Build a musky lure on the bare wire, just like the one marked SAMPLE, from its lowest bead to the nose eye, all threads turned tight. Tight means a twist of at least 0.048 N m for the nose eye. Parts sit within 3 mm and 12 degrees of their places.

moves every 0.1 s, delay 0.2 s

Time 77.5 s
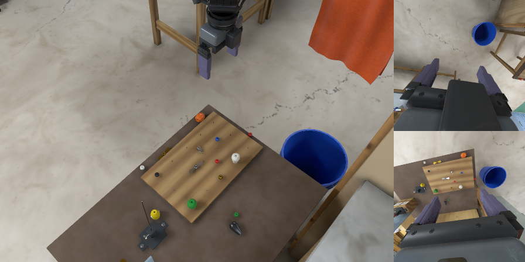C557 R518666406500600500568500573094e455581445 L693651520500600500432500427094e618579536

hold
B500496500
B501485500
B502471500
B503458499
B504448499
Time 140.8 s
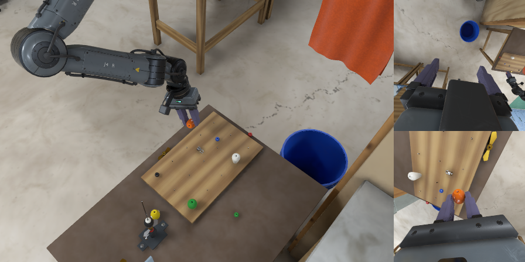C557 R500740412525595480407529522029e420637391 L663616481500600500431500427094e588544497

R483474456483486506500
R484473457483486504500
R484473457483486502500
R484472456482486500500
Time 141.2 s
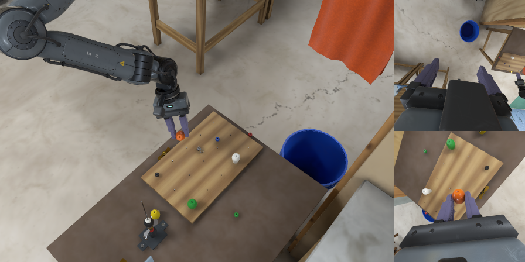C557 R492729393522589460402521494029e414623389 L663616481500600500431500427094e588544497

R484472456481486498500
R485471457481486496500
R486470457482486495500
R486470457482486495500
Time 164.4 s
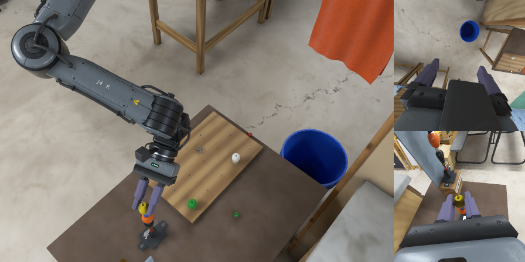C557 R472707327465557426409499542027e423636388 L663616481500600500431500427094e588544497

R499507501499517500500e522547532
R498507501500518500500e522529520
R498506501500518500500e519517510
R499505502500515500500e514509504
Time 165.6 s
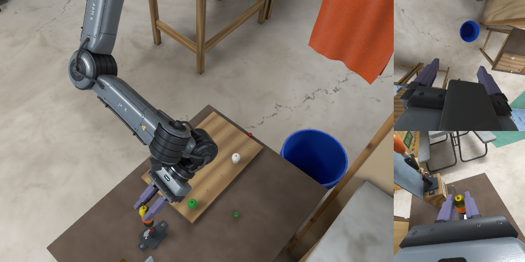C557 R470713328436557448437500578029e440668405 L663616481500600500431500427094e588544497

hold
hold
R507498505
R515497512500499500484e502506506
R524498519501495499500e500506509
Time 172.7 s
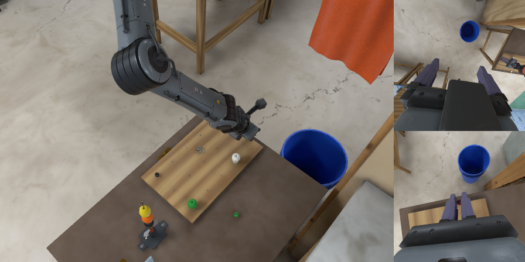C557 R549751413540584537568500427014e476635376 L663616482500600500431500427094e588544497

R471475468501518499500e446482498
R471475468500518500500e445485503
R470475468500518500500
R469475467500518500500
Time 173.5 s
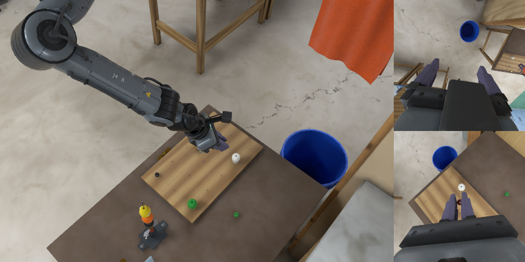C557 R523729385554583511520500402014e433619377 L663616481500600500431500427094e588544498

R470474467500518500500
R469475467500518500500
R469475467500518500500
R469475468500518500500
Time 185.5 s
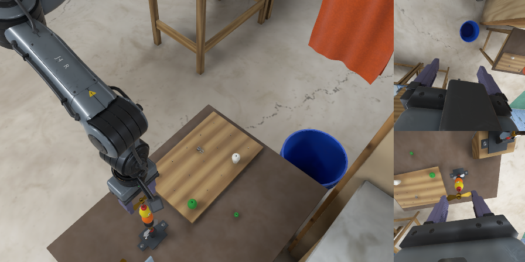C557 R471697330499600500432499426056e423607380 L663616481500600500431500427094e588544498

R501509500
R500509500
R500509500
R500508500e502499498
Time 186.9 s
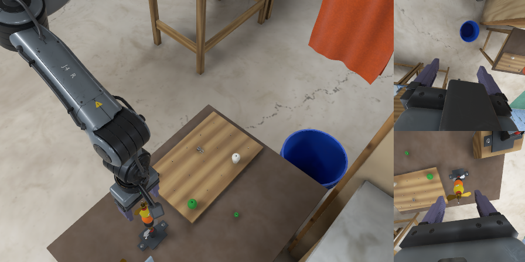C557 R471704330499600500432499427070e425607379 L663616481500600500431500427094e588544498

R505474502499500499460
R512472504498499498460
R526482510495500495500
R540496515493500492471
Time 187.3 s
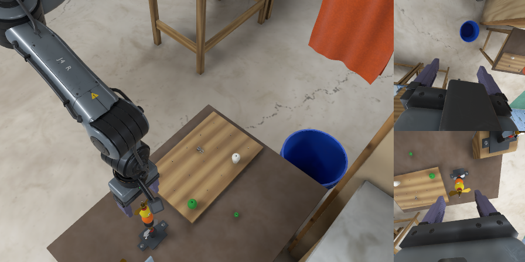C557 R472697331500600499432499427070e423606380 L663616481500600500431500427094e588544498

R544511515492500491500
R542522510491500490500
R538531507491500490500
R535536506491500490500
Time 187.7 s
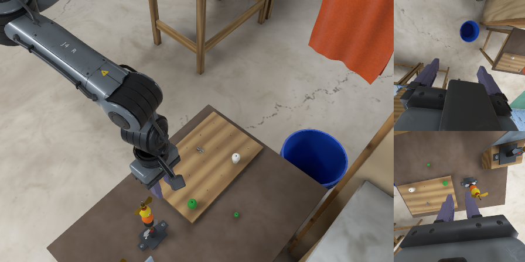C557 R487694336510599489432499427029e421606381 L663616481500600500431500427094e588544498

R533538504492500490500
R531539504492499490500
R531539503491499490500
R531539503491500490500e521516492
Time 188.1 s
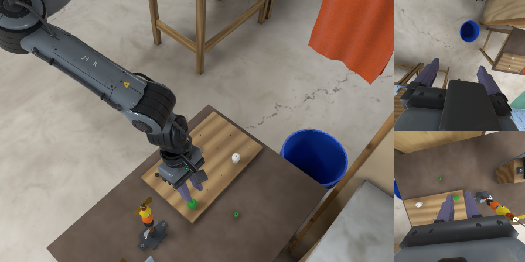C557 R503709339524594477432499427029e425610380 L663616481500600500431500427094e588544497

R531539503491500491500
R531538503491500491500
R531539504491500490500
R530538504491500490500
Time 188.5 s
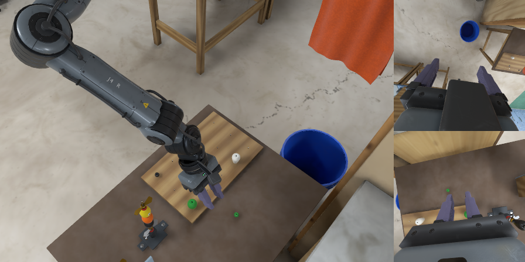C557 R518726340537586465432500427029e434617376 L663616481500600500431500427094e588544497

R528536503491500491500
R524534503492499493500
R515527502495499496500
R506519500498500498500
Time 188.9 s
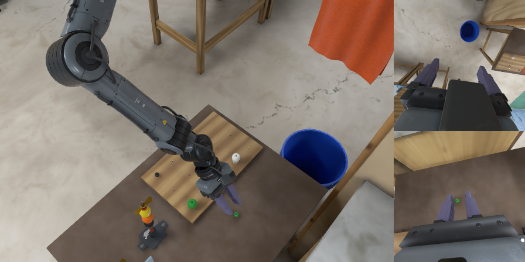C557 R531743342549575455432500427029e448632376 L663616481500600500431500427094e587544497

R500510499
hold
R500501500
hold
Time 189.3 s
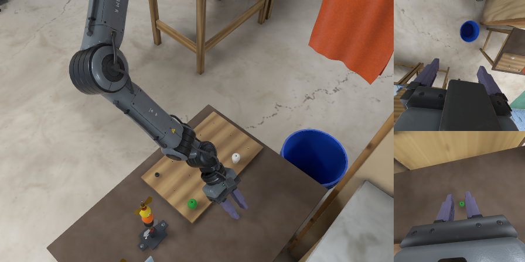C557 R535752342552571452432500427029e454640378 L663616481500600500431500427094e588544497

R500501499
R500505498
R500509498499500500500
R500511499
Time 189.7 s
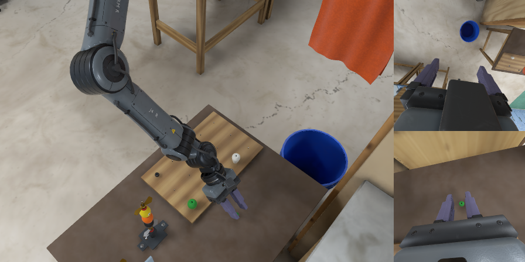C557 R535752342552571452432500427029e454640378 L663616481500600500431500427094e588544497

R500512500
R500510500
R500506500
R499503500e504500499
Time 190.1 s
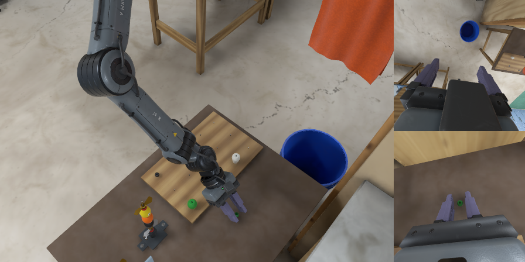C557 R535757342552570451432499427029e457644380 L663616481500600500431500427094e588544497

hold
R501500500
R501500500500500500481
hold
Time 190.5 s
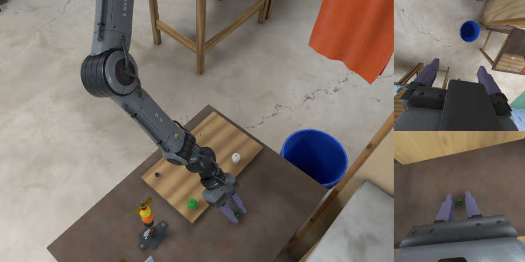C557 R535758342552570451432499427029e458645380 L663616481500600500431500427094e588544497

hold
hold
hold
hold
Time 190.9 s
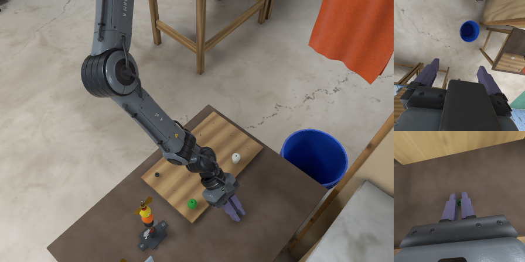C557 R535759342552570451432499427014e459645380 L663616481500600500431500427094e588544498

R500500500500500500495
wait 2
R499491500
R497481500
R487473497
R478469497
R470466496
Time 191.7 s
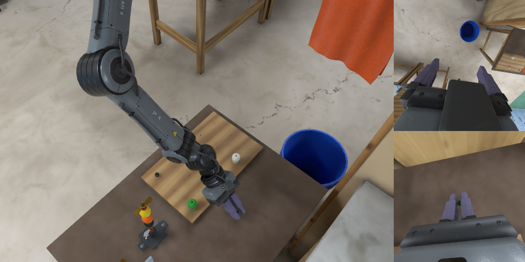C557 R535754342552570451432499427014e456642378 L663616482500600500431500427094e588544498

R467463495
R465462495
R465462495
R465462495
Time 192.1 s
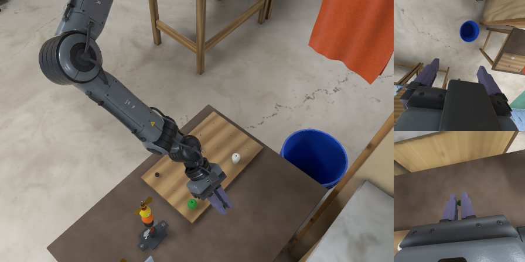C557 R523739340552570451432499427014e440629377 L663616481500600500431500427094e588544498

R465462495
R465462495
R465461495
R464462495
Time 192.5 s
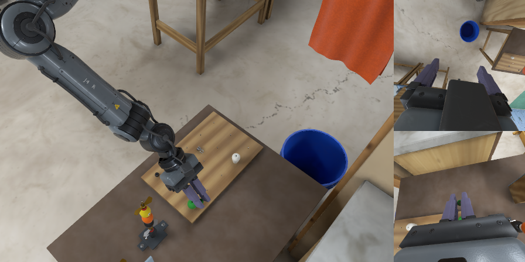C557 R507722338552570451432499427014e420616383 L663616481500600500431500427094e588544498

R465462495
R465462495e467482534
R466464494
R470472490
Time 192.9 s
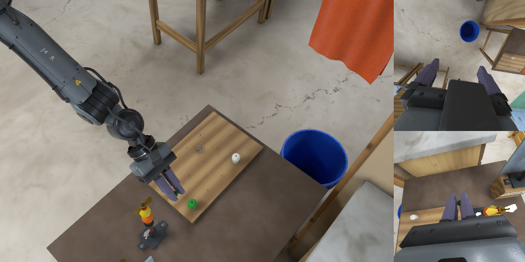C557 R491704336552570451432499427014e404605396 L663616481500600500431500427094e588544498

R475483486
R483494483
R490502484
R496503490
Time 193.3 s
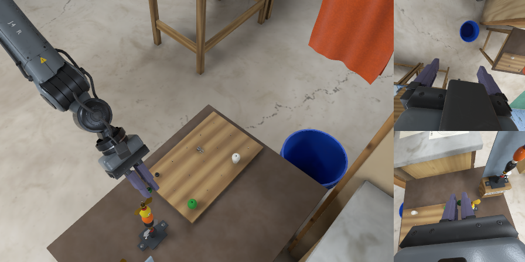C557 R477692332552570452432499426014e395599407 L663616481500600500431500427094e588544497

R499501497
hold
hold
R500501500
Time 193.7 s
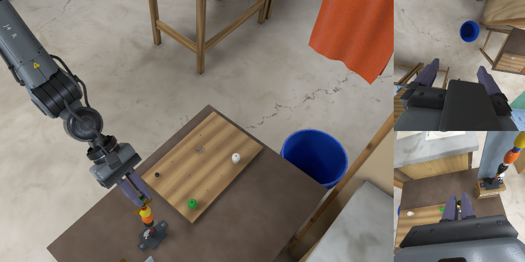C557 R474692327552570452432499427014e395600406 L663616481500600500431500427094e588544497

R500503500
R500505500
R499506500
R499507500
R500507500
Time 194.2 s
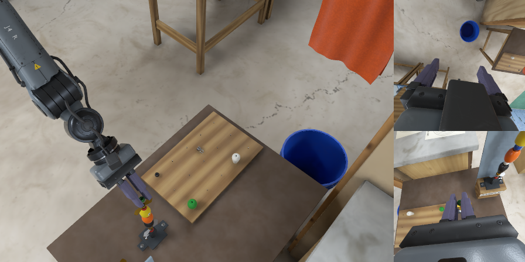C557 R474693327552570452432499427014e396600405 L663616481500600500431500427094e588544497

R500508500
R500508500
R500507500
R500506500500500500515
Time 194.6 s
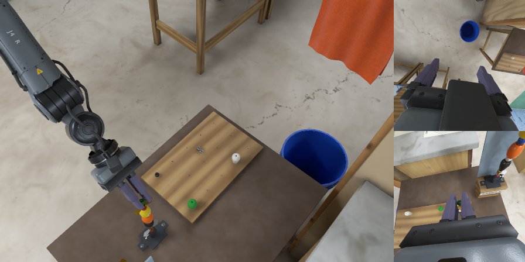C557 R474697327552570451432499427014e397600404 L663616481500600500431500427094e588544497

R500504500
hold
hold
hold
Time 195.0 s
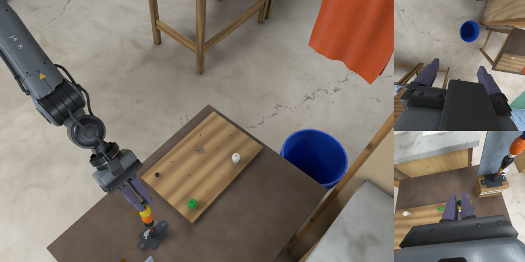C557 R474699327552570451432499427015e398601403 L663616481500600500431500427094e588544497

hold
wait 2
R493498506
R487497514501500500503e490496514
R487502524502500502500e490495515
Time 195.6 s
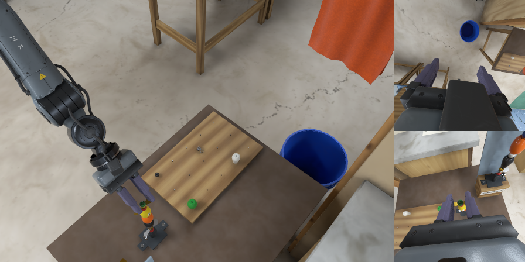C557 R474699328552570451432499426029e398601403 L663616481500600500431500427094e588544497

R494508531504500504500e493494511
R507518535506500507500e501501499
R520526536508501509500
R526530537510501509500
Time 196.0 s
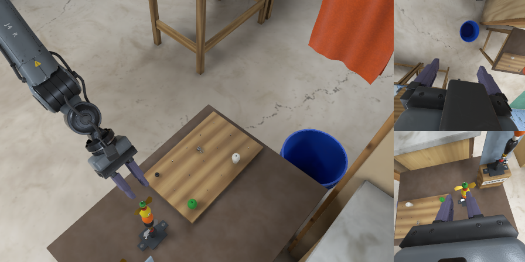C557 R470701339548575455432500427032e394599408 L663616481500600500431500427094e588544497

R526530537510500510500
R525530538510500510500
R525530539509500510500
R525530538509500510500
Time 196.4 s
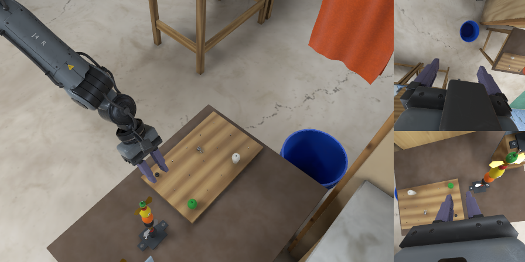C557 R481715356536587466432500427032e400603399 L663616481500600500431500427094e588544498

R525530538510501510500
R525529537510501510500
R525528538510500510500e552523472
R525528538510500510500e558523475
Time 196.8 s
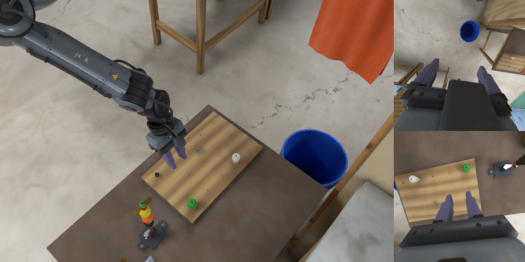C557 R492728373522595479431500428032e415612386 L663616481500600500431500427094e588544498

R525528536509500510500e558527482
R523528537509500510500
R521526533508501509500
R513523521505501506500
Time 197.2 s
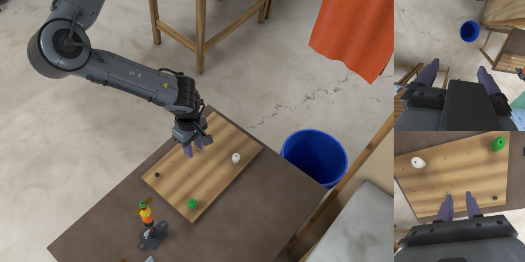C557 R503741390507600493431500428032e439623375 L663616481500600500431500427094e588544497

R506518509503500502500
R500510503
R500503500500500500500
hold
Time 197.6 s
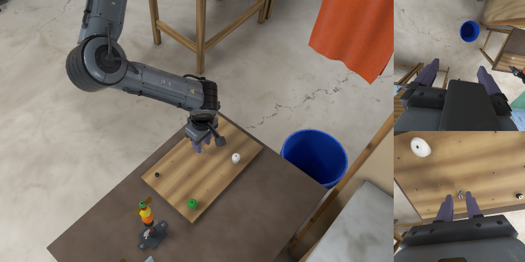C557 R508750398500600500430500428032e455632375 L663616481500600500431500427094e588544497

hold
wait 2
R500504500500495500494
R500509499500491500500
R500514499500494500500
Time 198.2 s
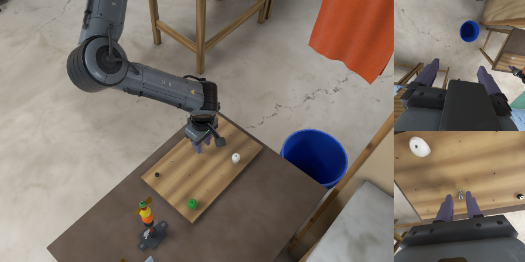C557 R508750398500600500430500428032e455633375 L663616481500600500431500427094e588544497

R500516500500497500500
R500513501
R499509500
hold
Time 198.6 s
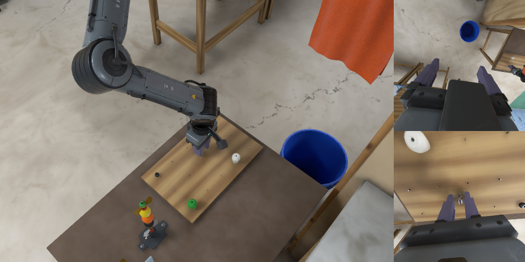C557 R508756397500600500437500422026e457635376 L663616481500600500431500427094e588544497

hold
R500502500500500500482
hold
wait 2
R501502501500500500500
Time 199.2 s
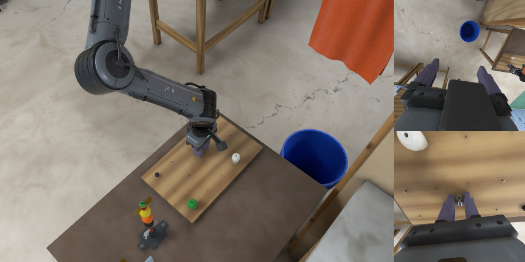C557 R508758397500600500437500422026e458637376 L663616481500600500431500427094e588544497

hold
hold
hold
R501493501
R499484499499500499500
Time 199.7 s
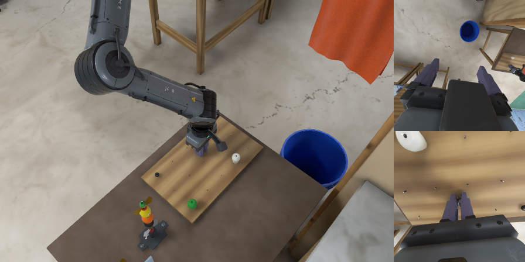C557 R508758397500600500437500422013e458637376 L663616481500600500431500427094e588544497

R495477489497501497500
R489473480494502494500
R485470473492502492500e458474501
R482468469491503490500e451471506
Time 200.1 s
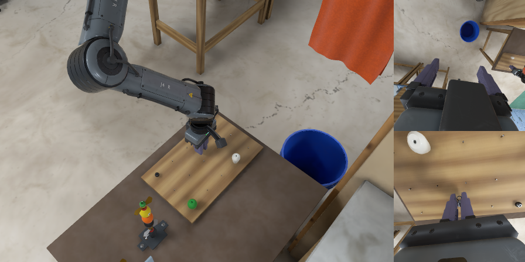C557 R507752395502600498437500422013e453633375 L663616482500600500431500427094e588544498

R482467466490503489500e447471512
R481467466489502489500
R482467466490502489500
R482467466490503489500
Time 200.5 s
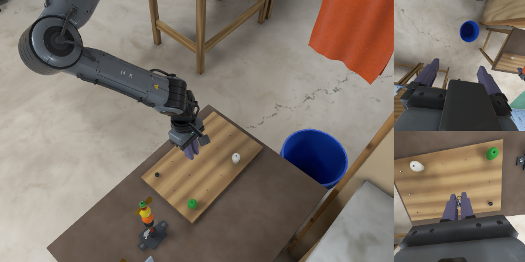C557 R500738382516597484434498425013e432620378 L663616481500600500431500427094e588544498

R482466466489503489500
R481466467489502489500
R481466467490502489500
R481465466490503489500
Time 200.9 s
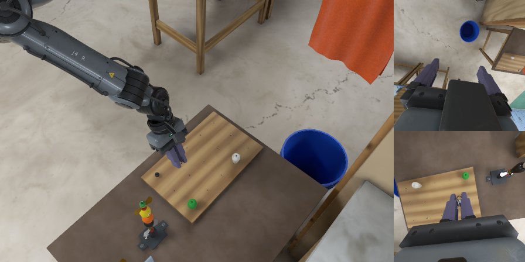C557 R492723367531590468431498428013e412610388 L663616481500600500431500427094e588544497

R482465466490503489500e475485528
R482466467490503489500e479490527
R482468469490502490500
R483470472491502491500
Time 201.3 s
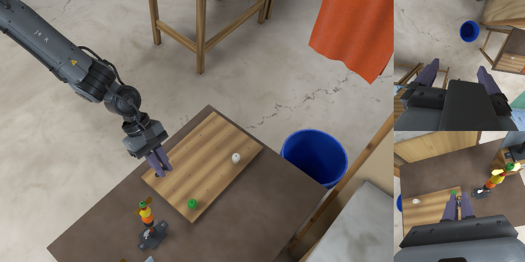C557 R483707352543577453427499431013e399601401 L663616481500600500431500427094e588544497

R487477478493502493500
R492485486495501495500
R496493493
hold
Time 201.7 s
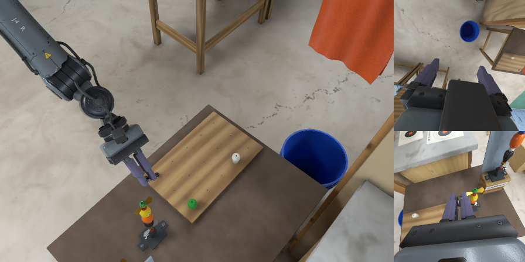C557 R476694339551564442425500434013e393598410 L663616481500600500431500427094e588544498

hold
hold
R501499497495499495500
R501498494490498489500
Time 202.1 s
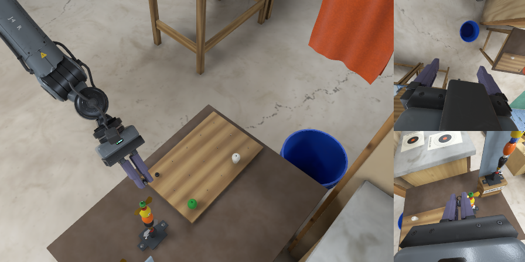C557 R475692338552562441425500434013e393597411 L663616481500600500431500427094e588544498

R500497493485497484500
R499496492482496482500
R499496492482496482500
R498495492482497483500
